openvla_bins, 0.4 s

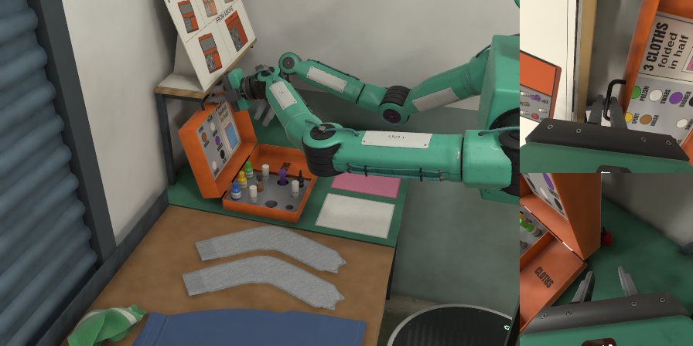R 5 -181 1909, -46 86 21, -52 -46 72, 45. L -149 -224 1642, -89 10 45, 31 85 43, 14. Base. Camera 999, -3 -83 -55

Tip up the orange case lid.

128 128 128 128 128 128 104 124 129 130 128 126 128 30 128 128 128
